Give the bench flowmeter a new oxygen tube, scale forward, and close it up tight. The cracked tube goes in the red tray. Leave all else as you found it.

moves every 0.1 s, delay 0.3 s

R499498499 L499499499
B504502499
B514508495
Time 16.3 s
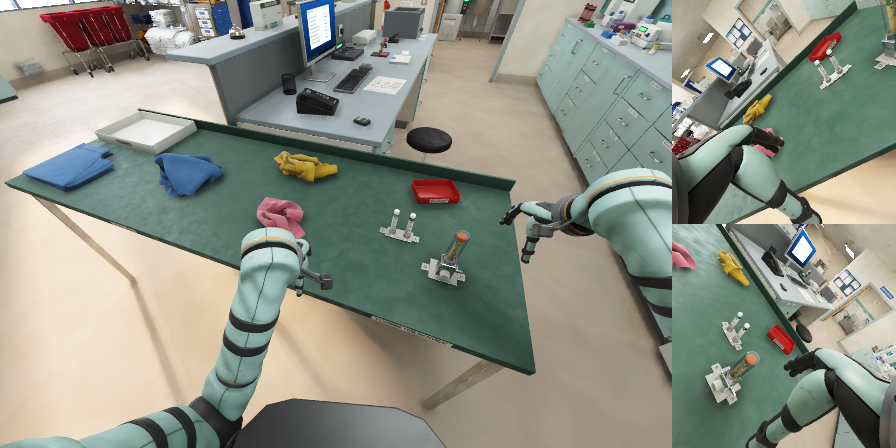C546 R588597332500600500507500600081t513490603i518589604m503590605e619590253 L480615325500600500493500400081t513510603i518411604m503411605e449624260

B527515490
L496501505 B538521486
B546525484
B549527483
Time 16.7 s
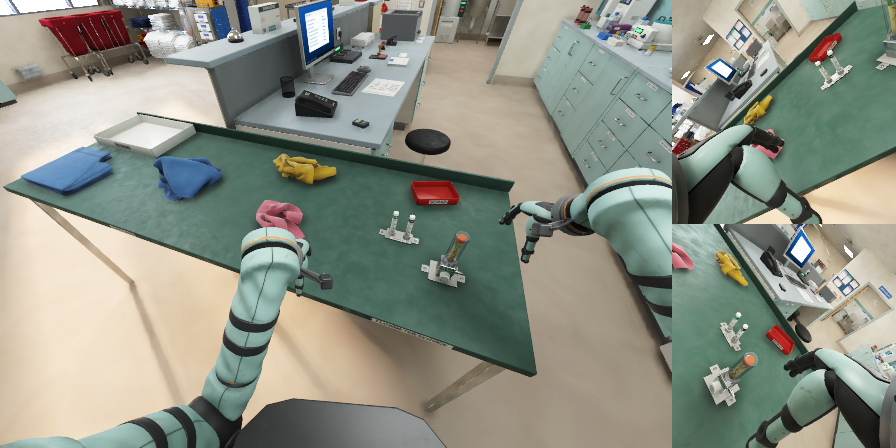C546 R588597333499600501507499600081t513490603i518589604m503590605e617590257 L479615326500600501493501400081t513510603i518411604m503411605e447625263

B546525484
B539521486
B530516489
B517510494
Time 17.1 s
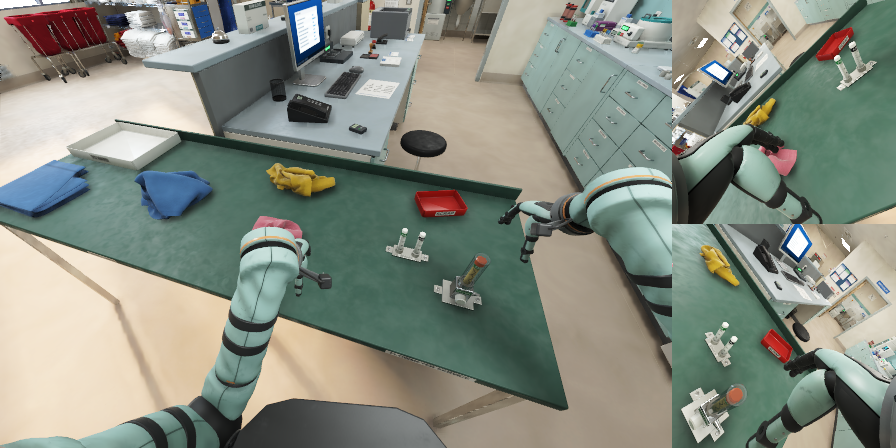C547 R589597331500600499507501600081t513490603i518589604m503590605e620590252 L480616324501600499493499400081t513510603i518411604m503411605e450624258

hold
hold
hold
hold
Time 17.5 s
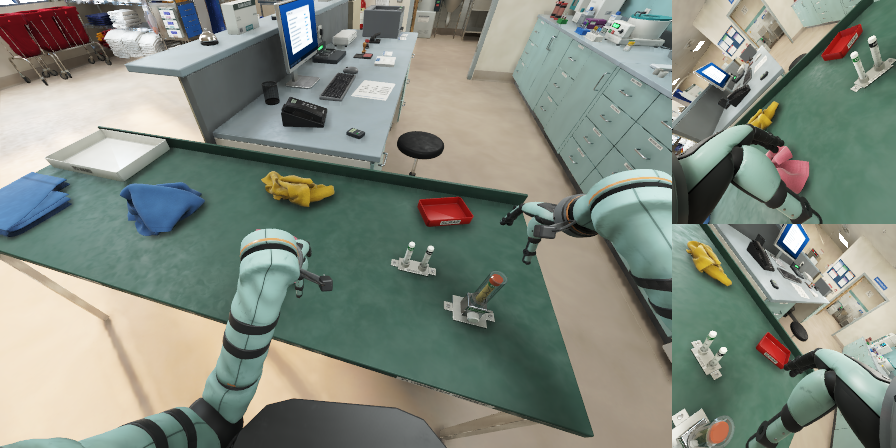C547 R589597330500600500507500600081t513490603i518589604m503590605e620590250 L480616323501600499493499400081t513510603i518411604m503411605e450624257

hold
hold
hold
hold
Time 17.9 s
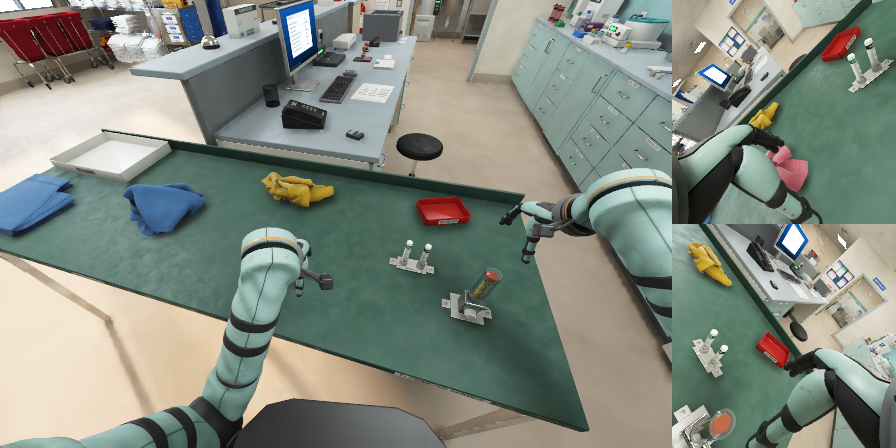C546 R588597332500600500507500600081t513490603i518589604m503590605e619590254 L480615325500600500493500400081t513510603i518411604m503411605e449624260

hold
hold
R497504497500506500500t500505501i500495501m500495500
R496510494500513500500t500510501i500490501m500489500
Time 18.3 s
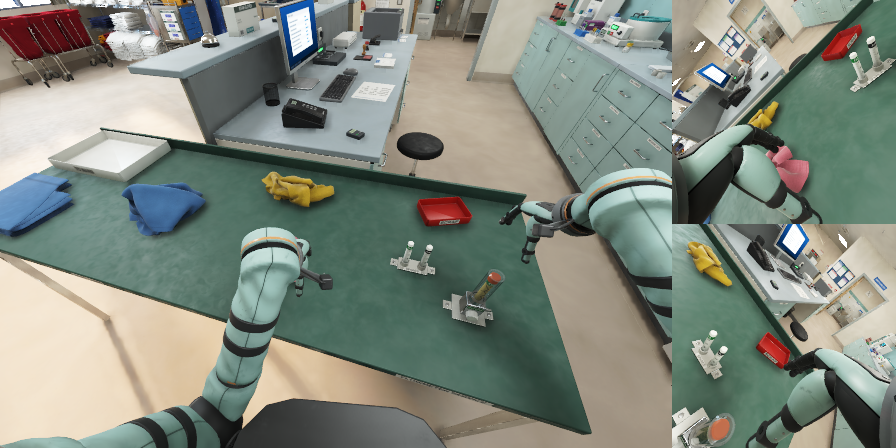C546 R588597332500600500507500600081t513490603i518589604m503590605e619590253 L480615325500600500493500400081t513510603i518411604m503411605e449624260

R495512492500516500500t500511501i500488501m500488500
R495511491500516500500t500513500i500488500m500488500
R496512491500516499500t500512500i500489500m500488500
R496512491500516499500t500503500i500499500m500499500e495507500
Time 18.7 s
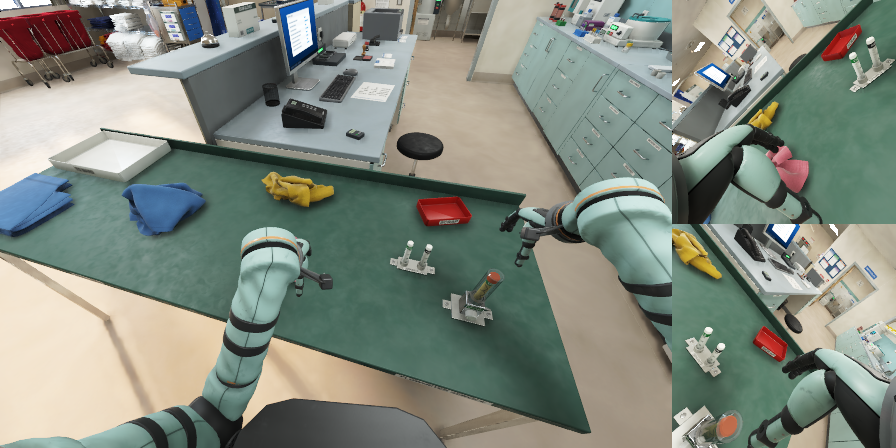C546 R587601330499600500523500597069t513498605i518579606m503580605e619591252 L480616325500600500493500400081t513510603i518411604m503411605e449624259

R495512491500516500500t501519498i500488499m500493499
R495512491500516500500t500504500i500497500m500496500
R496511492500515500500t501515498i500491499m500493499
R496509493500513500500t500495500i500502500m500498500
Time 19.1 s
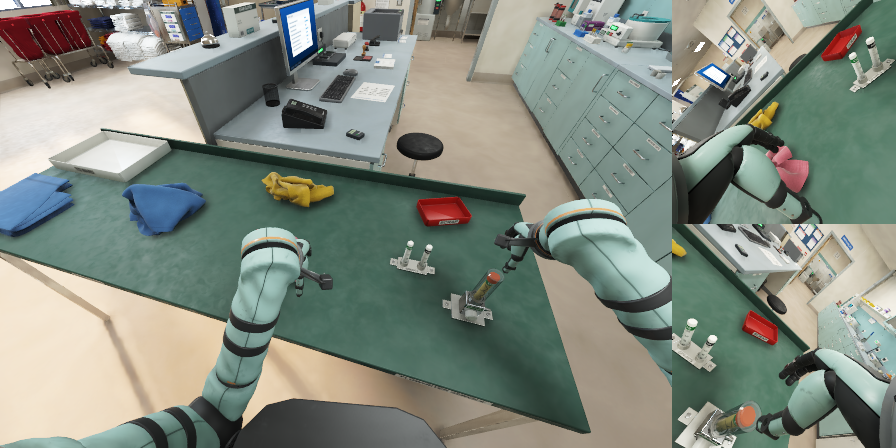C546 R586607327500600500544500590053t513507605i518572606m503573605e618593252 L480616325500600500493500400081t513510603i518411604m503411605e449624260

R497505496
R498500498500502500500t499493501
R499499499
hold
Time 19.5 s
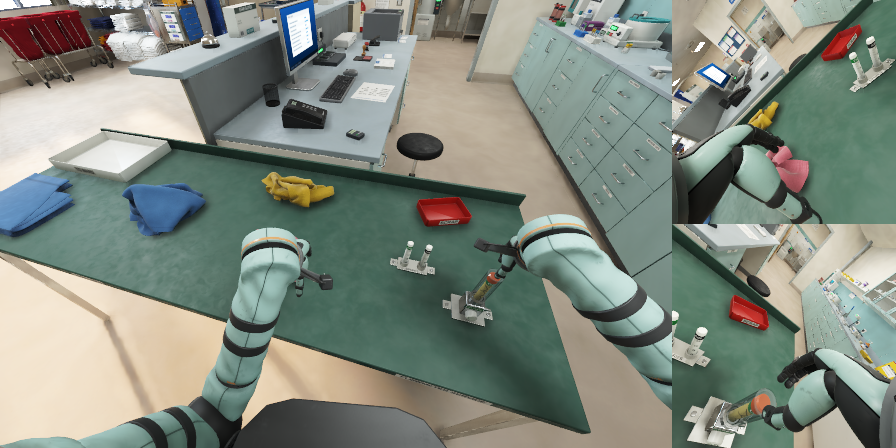C546 R585612324500600500562500579040t513514604i518566605m503567605e616596252 L480616325500600500493500400081t513510603i518411604m503411605e449624260

hold
Re491512501
Re481523500
Re477526500
Re482518500
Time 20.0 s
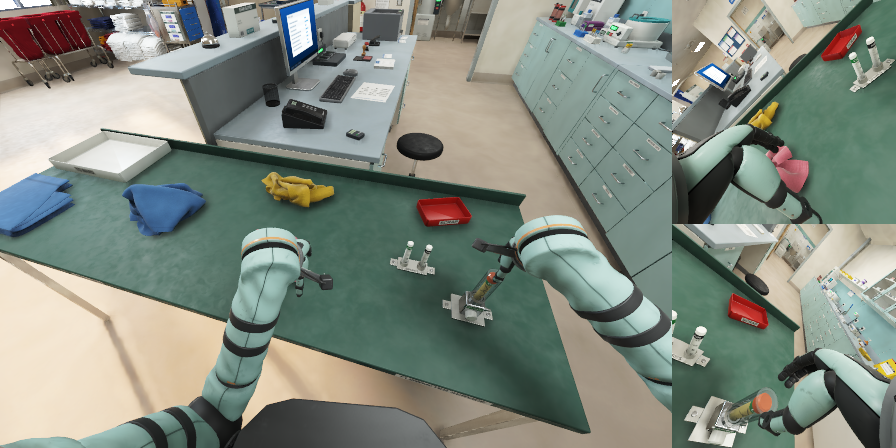C546 R585612324500600500562500578044t513511605i518568605m503567605e614598253 L480616325500600500493500400081t513510603i518411604m503411605e449624260

hold
hold
hold
R499502498500495499500t500501500i500499500
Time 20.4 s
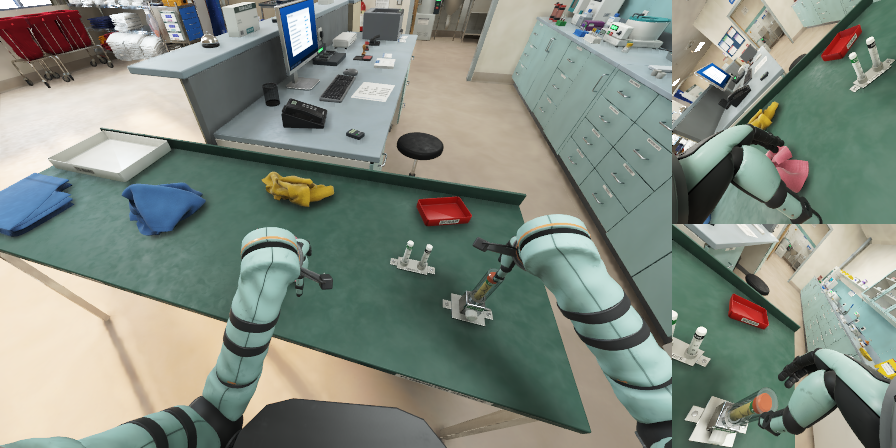C546 R585612324500600500562500578044t513511605i518568605m503567605e608605252 L480615325500600500493500400081t513510603i518411604m503411605e449624260

R499505497500491499500
R499509497500493500500
R499513497500496500500t500503500i500497500m500498500
R499513498t500505500i500495500m500496500
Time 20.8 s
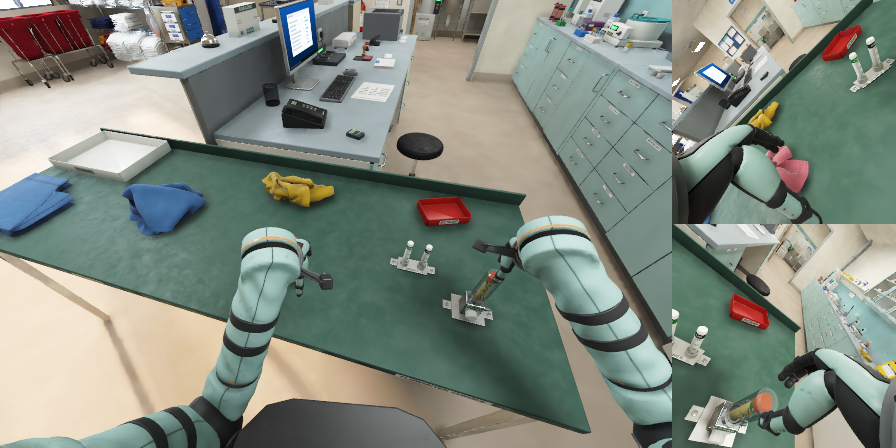C546 R585613323501600500558500581043t513511605i518567605m503567605e609605250 L480616325500600500493500400081t513510603i518411604m503411605e449624260

R499510499t500505500i500495500m500496500
R499505500t500505500i500495500m500496501
Rt500505500i500495500m500496501
Rt500505500i500495500m500495500
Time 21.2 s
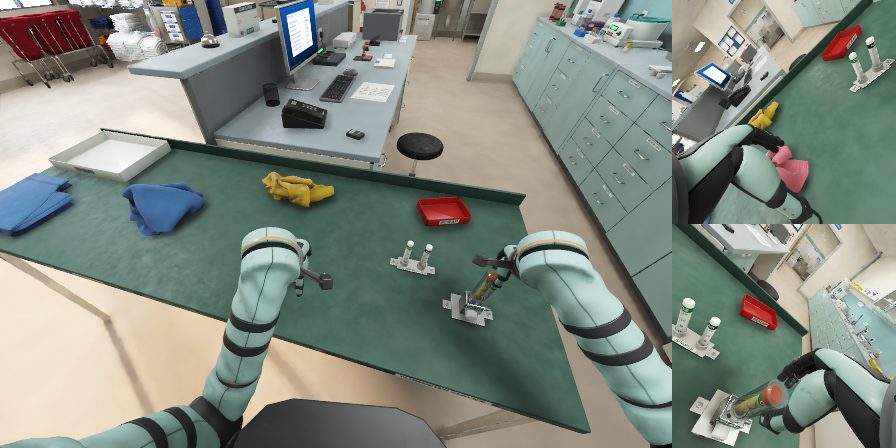C546 R585619323501600500554500584037t513515605i518564605m504565605e609606246 L480615325500600500493500400081t513510603i518411604m503411605e449624260

Rt500499500i500499500m500494500
Ri500501500m500494500
Rm500495500
Rt500509499i500494499m500498499
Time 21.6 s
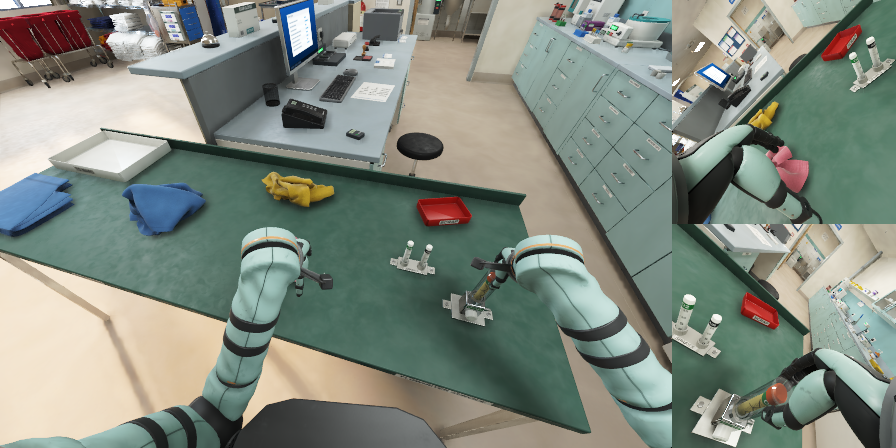C546 R585620323501600500554500584030t513518605i518560606m504560606e609606246 L480616325500600500493500400081t513510603i518411604m503411605e449624260

Rt501520495i500487497m500495497
hold
Rt502520494i499487496m500493497
Rt502523493i499484495m500492497
Rt502524492i499483495
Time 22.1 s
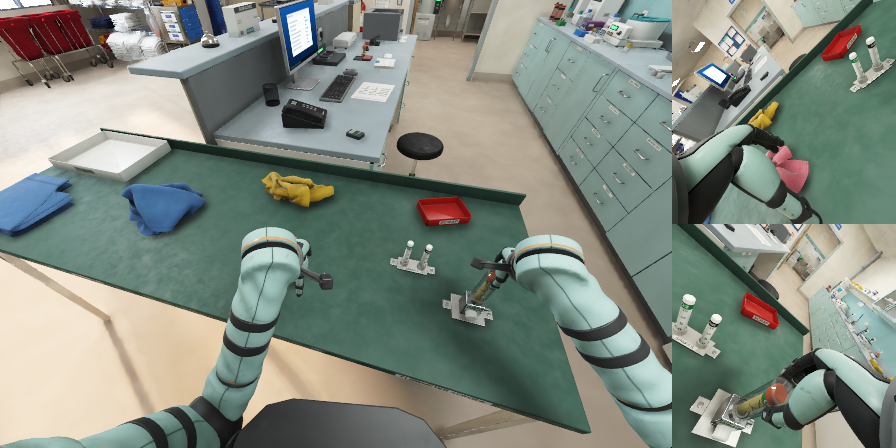C546 R585620323501600500554500584026t513519605i518559605m503556605e609606246 L480616325500600500493500400081t513510603i518411604m503411605e449624260

R498497499
R497496498
Rt503526491i499482494m501492497
Rt503528489i499479493m501490496
Rt503531487i499477492m501489496
R498497499t504533486i499476491
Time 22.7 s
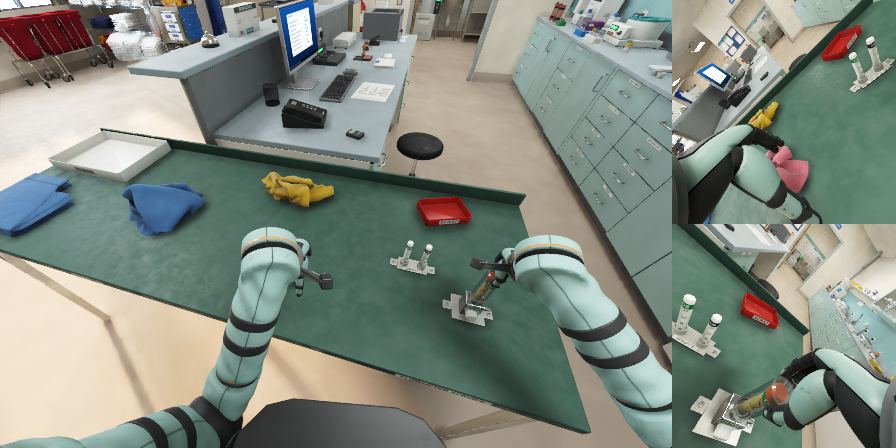C546 R585620323501600500554500584025t513520604i518559605m503556605e609606245 L480615325500600500493500400081t513510603i518411604m503411605e449624259

R498497499500495500500m501488495
R498497499500484500500
R498497499500474501500
R497497499500470501500
R496497499500466500500t498532486m501490496e513489485
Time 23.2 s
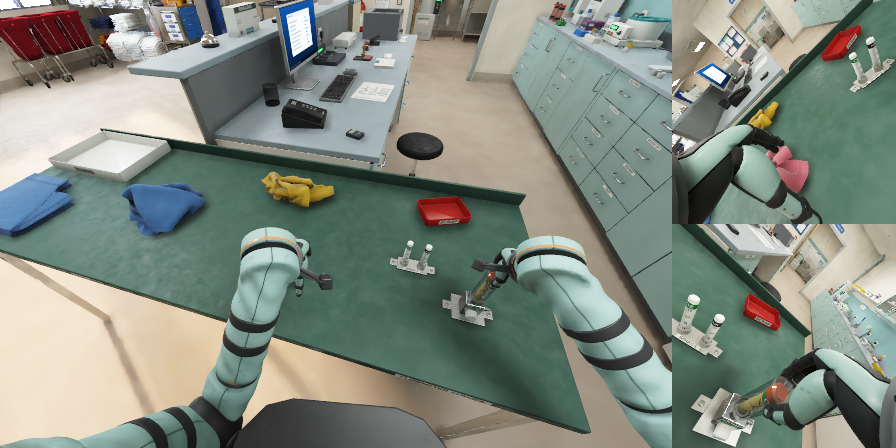C546 R585620323501600500544500590025t515520604i517560605m503556605e611604244 L480615325500600500493500400081t513510603i518411604m503411605e449624259

R496497499500458500500e512488486
R495496499500460500500e511488491
R496496498501477501500t497532487
hold
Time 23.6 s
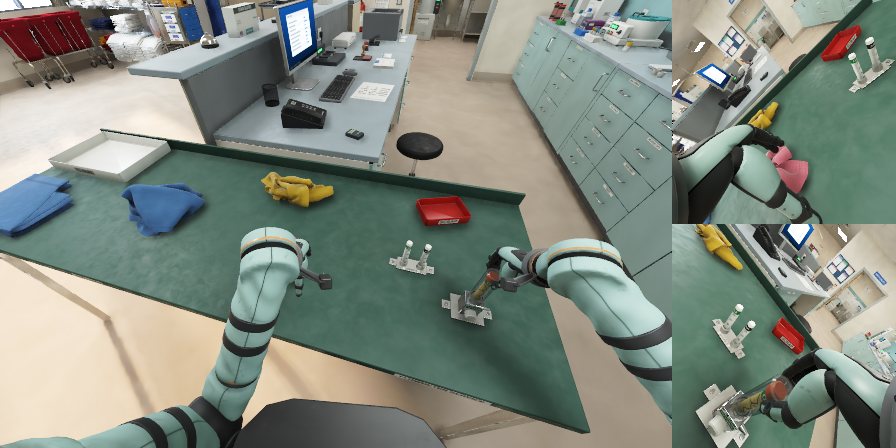C546 R584620323501600499493501600025t517521604i516560605m503556605e617598237 L480616325500600500493500400081t513510603i518411604m503411605e448624259

hold
hold
R498497498500476499500t505530488i500478492
R499497498499453499500t505526491i500481494m500489496e506488512
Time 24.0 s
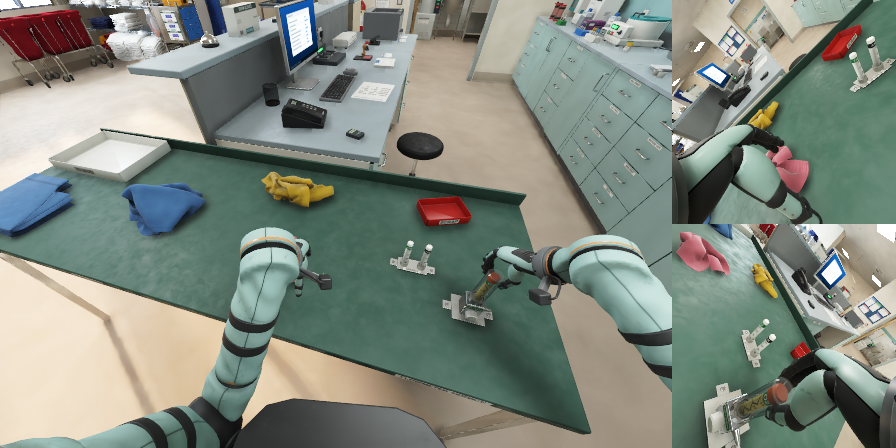C546 R584620323500600500473500596025t509521604i517559605m504557605e619597236 L480616324500600500493500400081t513510603i518411604m503411605e449624259

R499497498499446500500t507524492i499483494m500489496
R499497498500445501500t507522493i498484495m500490496e501490529
R499497498500445501500t507521494
R499497497500445500500t506520494i499485496m501491497
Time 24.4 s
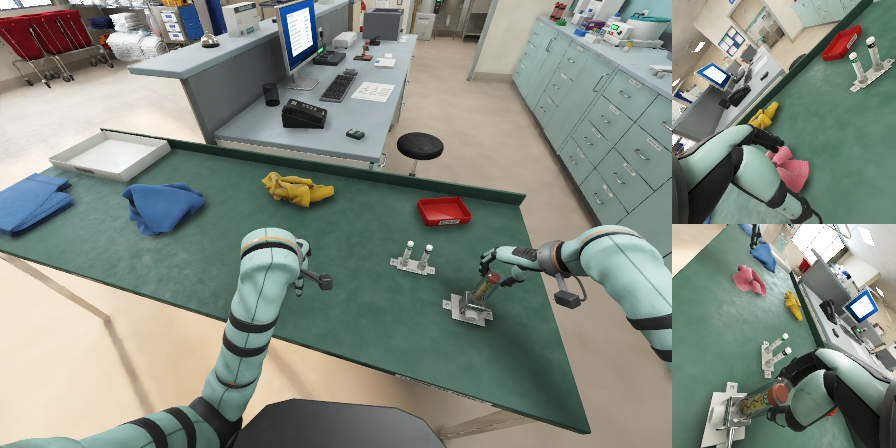C546 R584620323501600500434501575025t508521604i519559605m503558605e620594238 L480616324500600500493500400081t513510603i518411604m503411605e449624259

R499497497500445500500t506520494m501492498e492484543
R499497497500445500500i499486496
R499497497500445499500t506520494
R500497497500449499500t505515496i499490497m500495498
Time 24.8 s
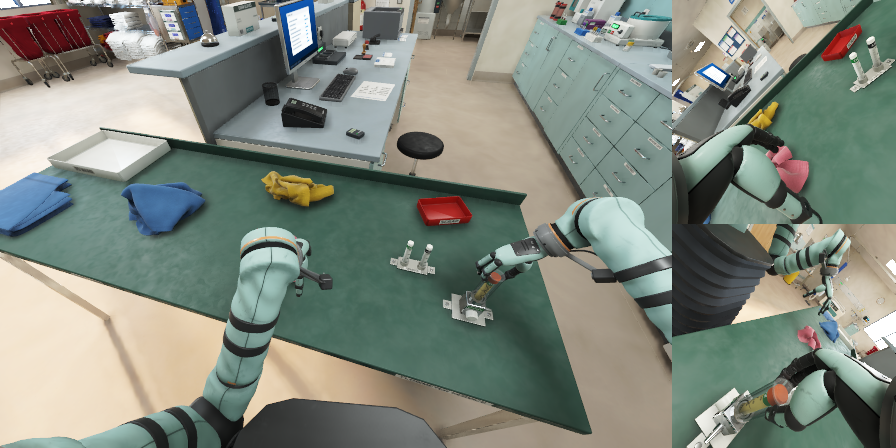C547 R584619322499600500400499491026t510520604i518559605m503557605e619587257 L480615324500600500493500400081t513510603i518411604m503411605e449624259

R500497498500469500500t501506499i500497499m500499499e495479522
Rt499500500i500501500m500501500
R501497497500498499500t498499500i500501500m500502500
R500497497500503499500t499499500i500502500m500502500e502495500
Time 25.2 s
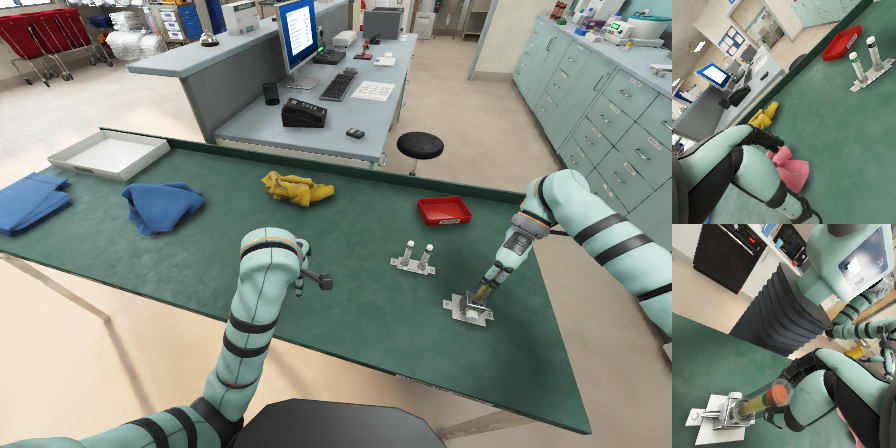C547 R584619322499600500428499430027t512518604i518559605m503556605e616578270 L480615324500600500493500400081t513510603i518411604m503411605e450624258

R499498498500523500500t500499500i500503500m500503500
R498499499500544500500t501495500i500506500m500506500e512514471
R499499499500553500500t503495500m500507500
R500498499500555500500t504496500i500503500m500505500
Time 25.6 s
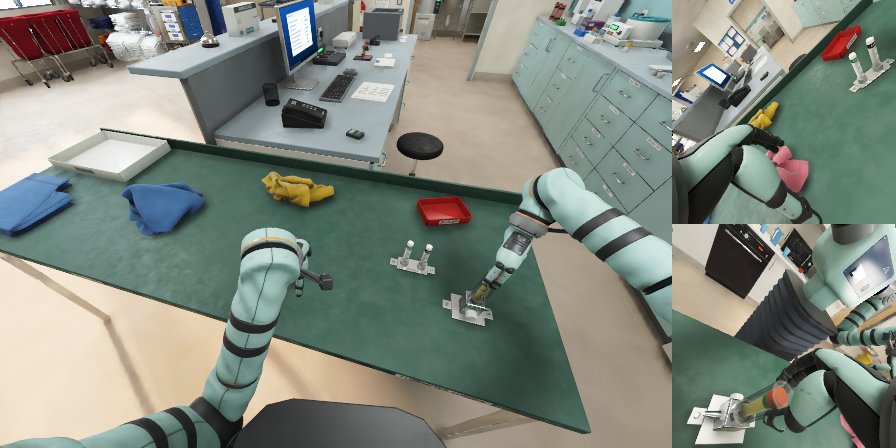C546 R584619322500600500420500441032t509516605i518561605m503559605e618577269 L480616324500600500493500400081t513510603i518411604m503411605e449624259

R500498499500555500500t502499500e512511457
R499498499501555500500t501501500
R499498499501555500500
R499499499501554500500e507499469
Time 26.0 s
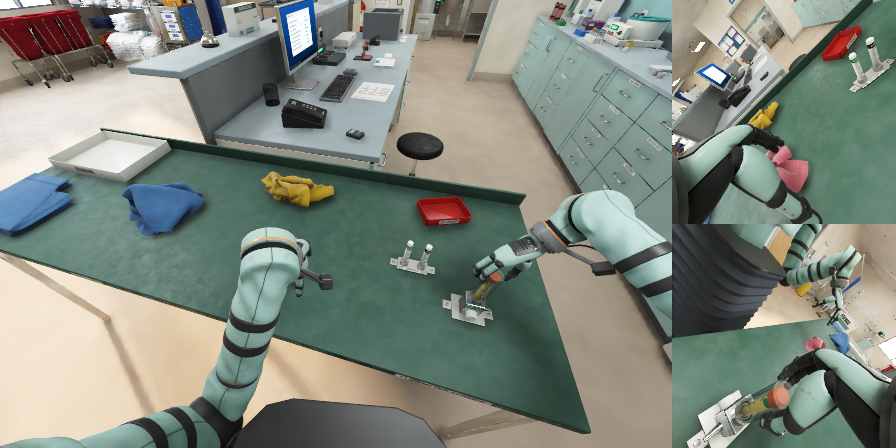C546 R584619323500600499402500518042t512511605i518566605m503566605e623583252 L480615325500600500493500400081t513510603i518411604m503411605e449624260

R499499499501554500500
R499498500501555500500e500504488
R498498500501554500500
R498498499501554500500t500503500i500497500m500497500
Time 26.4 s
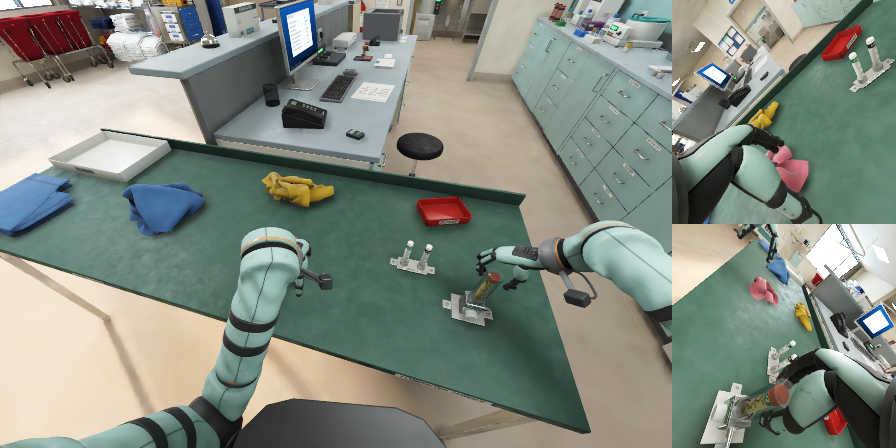C546 R584620323501600499439501579041t512512605i518566605m503566605e626583240 L480616325500600500493500400081t513510603i518411604m503411605e449624260

R499498499500555500500t500505500i500495500m500495500e485521524
R499497500500551499500t500505500m500495500
R499497500501531498500t500505500i500501500m500495500
Rt500505500i500502500m501500500
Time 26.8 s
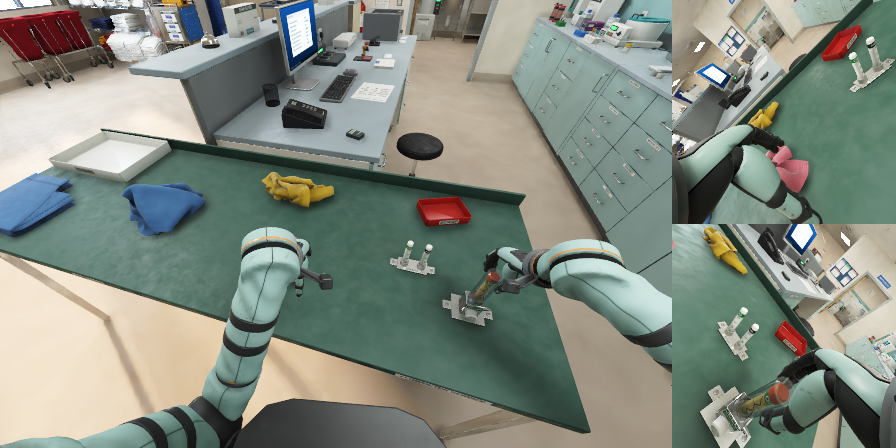C546 R584620323499600499528501596037t513514605i518564605m503563605e623589242 L480615325500600500493500400081t513510603i518411604m503411605e449624260

R499498498500502499500t500504500i500502500m500501500
R499498498500497500500t500501500i500499500m500499500
R499499499499477500500t500507498i500494499m500495499
R499499499499456500500t501514496i499489498m500493498
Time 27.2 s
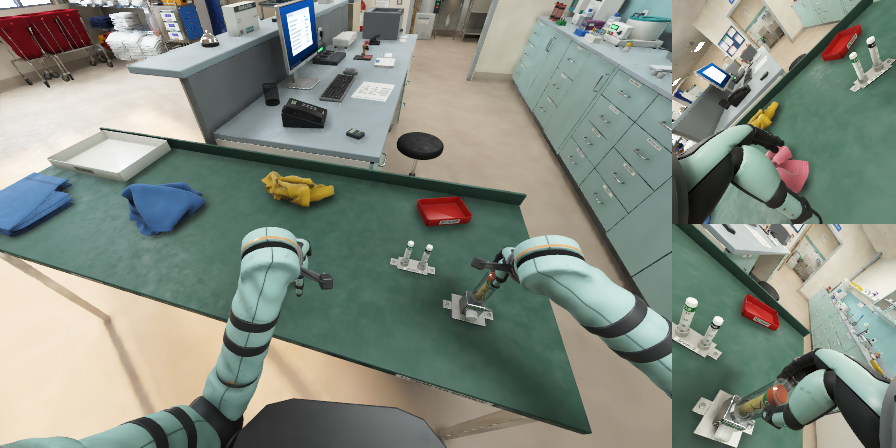C546 R584619323500600501554499584032t513519605i518564605m504562606e620592248 L480615324500600500493500400081t513510603i518411604m503411605e449624259

R500499499500446500500t501518495i499487498m500492498e516479472
R499498499500445500500i500489498
R499498499500445501500i500488498m501492498e508483494
R499498499500445501500
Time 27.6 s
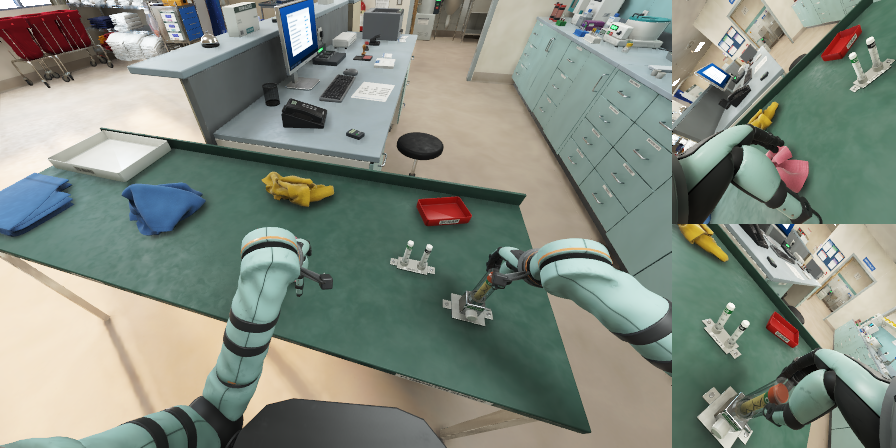C546 R584620323500600499501501600027t513521604i517561605m503560605e625585239 L480615325500600500493500400081t513510603i518411604m503411605e449624260

R499498500501445501500t501517495e498499516
R499498500501445501500
R498498499500445500500
R498498499500445500500
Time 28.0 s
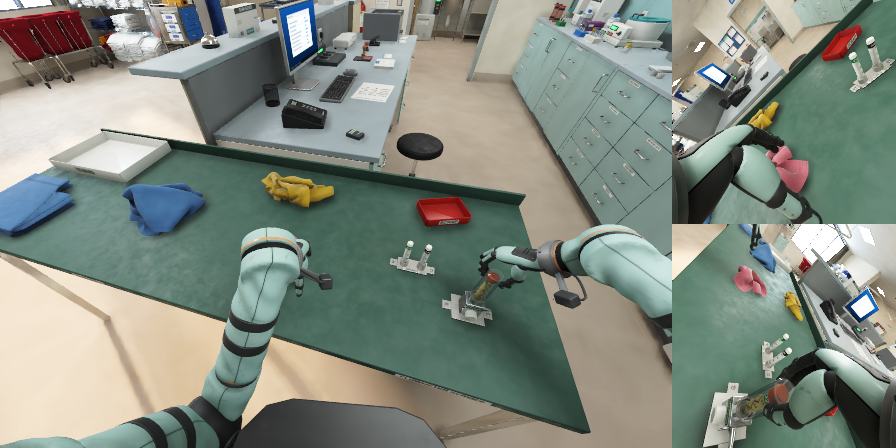C546 R584620323500600500426500568027t513521604i518560605m503560605e627580241 L480616325500600500493500400081t513510603i518411604m503411605e449624260

R498498499500445500500
R497498498500445499500
R497498498500445499500
R498498499500449499500t500514496i500494498m500496498
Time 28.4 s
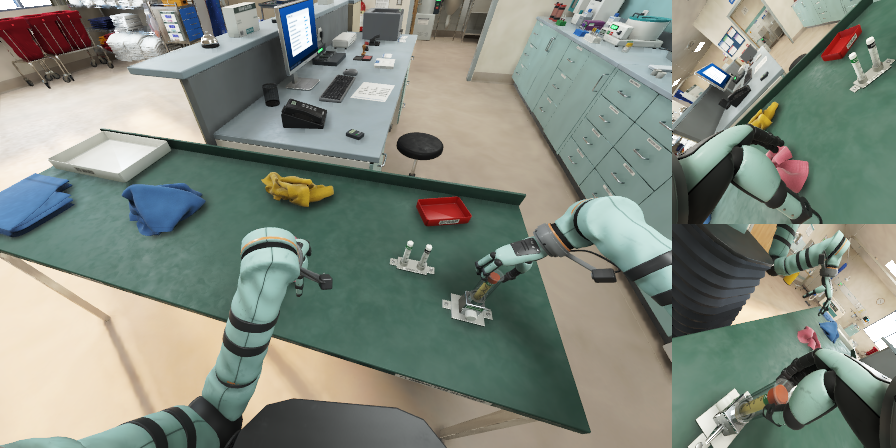C546 R584619323499600500400499501027t513520604i518560605m503559605e624580253 L480616325500600500493500400081t513510603i518411604m503411605e448624259

R498498498500469499500t500505499i500498500m500499500
R498498498t499500500i500501500m500501500
Rt499500500i500502500m500502500
Rt499500500i500503500m500503500
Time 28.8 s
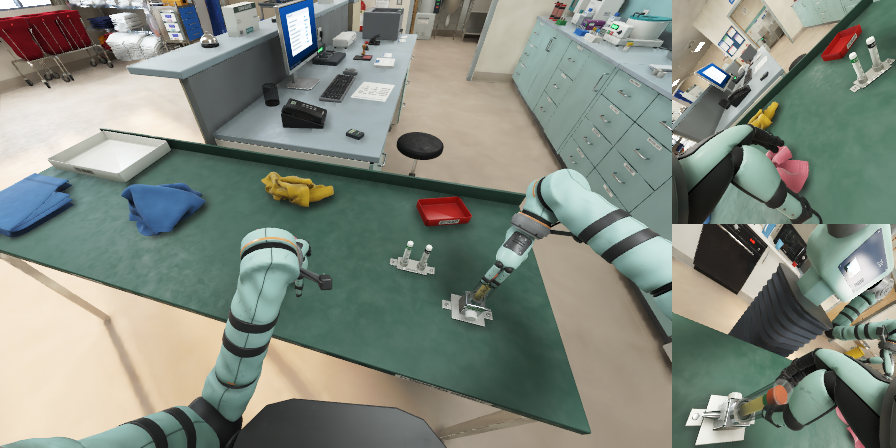C547 R584619322499600500428499430028t514518604i518559605m503559605e617575271 L480616324500600500493500400081t513510603i518411604m503411605e449624259

Rt500499500i500503500m500504500
Rt500497500i500505500m500506500
Rt500496500
hold
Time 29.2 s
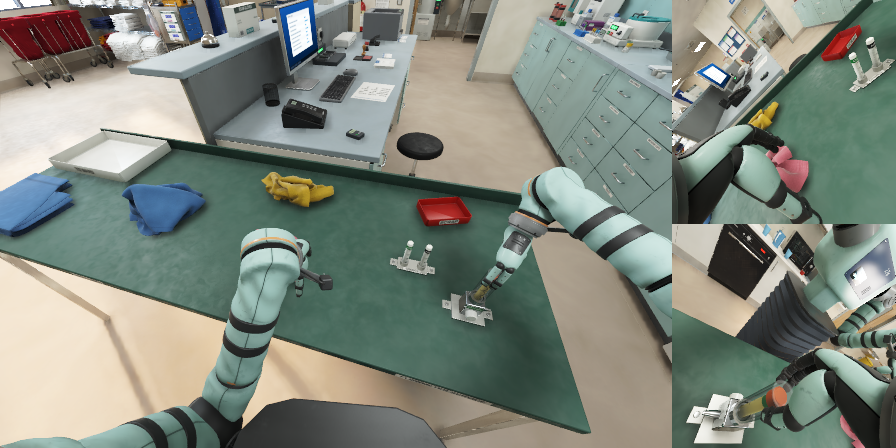C546 R584619323499600500429500429034t513516605i518562605m503561605e616575272 L480615324500600500493500400081t513510603i518411604m503411605e449624259

R499498499500503500500t499499500m500501500
R499498498500523500500e506510485
R499499498500544499500
R500499498500552500500
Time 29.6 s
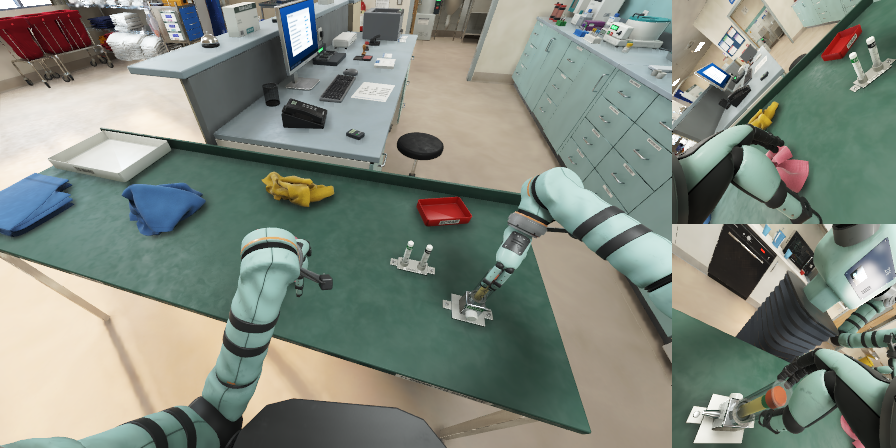C546 R584619323499600500428500431041t513512605i518566605m503566605e617575271 L480616324500600500493500400081t513510603i518411604m503411605e449624259

R500498499501554500500
R499498499500555500500e514507458
R499498499500554500500
R499499500501554500500
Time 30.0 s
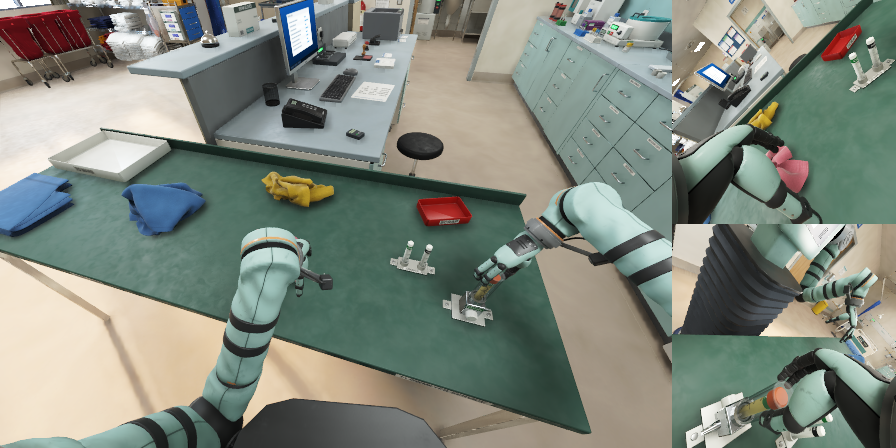C546 R584619323500600500400500498041t512513605i518566605m503566605e623580256 L480615324500600500493500400081t513510603i518411604m503411605e449624259

R499499500501554500500e508496469
R498498499501554500500
R498498499501554500500e501502488
R498498499501554500500
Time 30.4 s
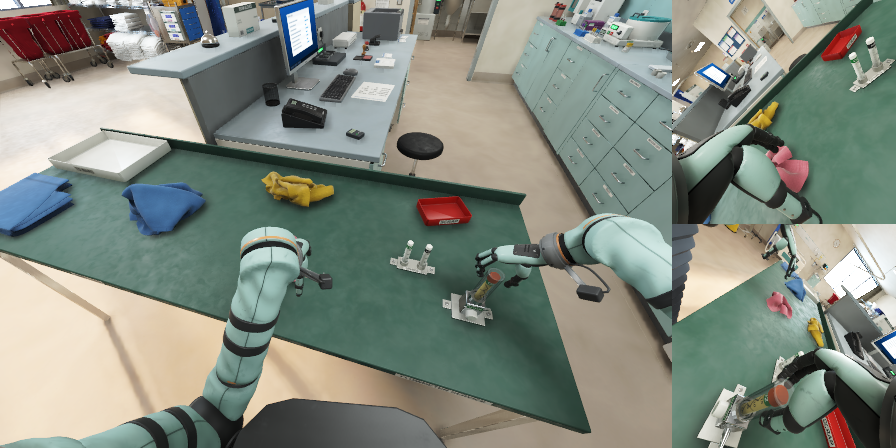C546 R584619323501600499431501573041t512513605i518566605m503566605e628579240 L480615325500600500493500400081t513510603i518411604m503411605e449624260

R498498499501555500500t500504500i500497500m500497500
R499498500501555500500t500506500i500495500m500495500e485523524
R499498500500551499500m500495500
R499497500500531498500t500505500i500495500m500495500
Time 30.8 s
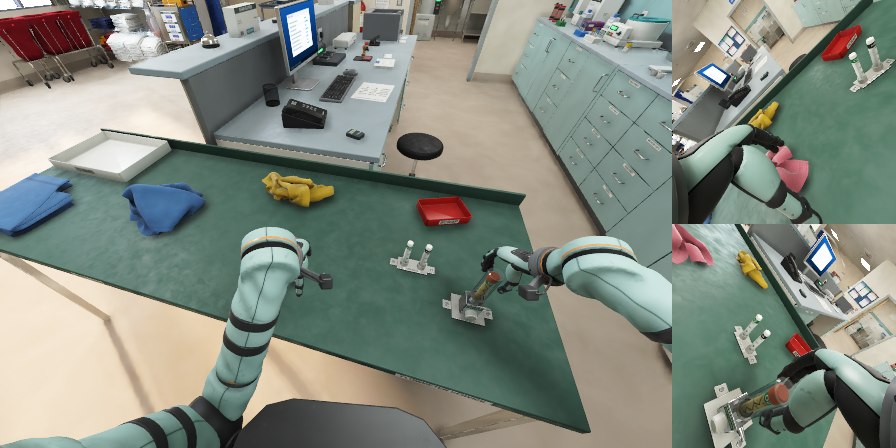C546 R584619323500600499497501600041t512513605i518566605m503566605e628580238 L480615325500600500493500400081t513510603i518411604m503411605e449624260

R499497500500510498500t500505500i499500500m501500500
Rt500505500m500501500
R500499498500496500500t501506498i499496499m500498499
R499499498500477500500t501512497i500489498m500494499
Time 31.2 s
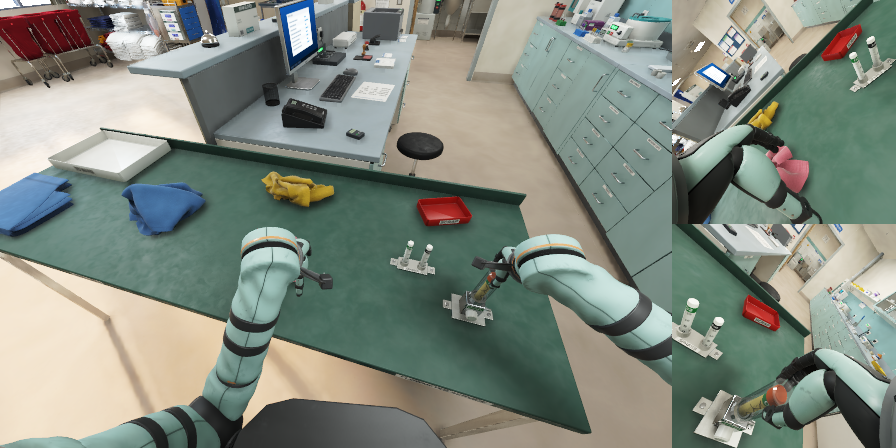C546 R584619323500600500553500585030t512519605i518561605m503561605e622589248 L480616324500600500493500400081t513510603i518411604m503411605e449624259

R499499498499456500500t501518495i500485497m500492498
R499499499499447500500t500517495
R499499498500445500500t500517495i499486497m501493498e511480481
R499499498501444501500
